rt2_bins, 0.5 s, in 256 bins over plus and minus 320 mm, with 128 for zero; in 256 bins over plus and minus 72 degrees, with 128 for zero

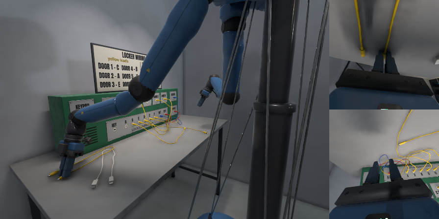R 350 -449 987, 47 7 -88, -15 99 0, 29. L 533 473 817, -7 39 -92, -98 -19 0, 11. Base. Camera -111 686 1157, 57 -80 -17, -82 -58 -2

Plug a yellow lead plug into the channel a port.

0 128 128 128 128 128 128 176 139 106 150 126 129 104 255 128 128 128
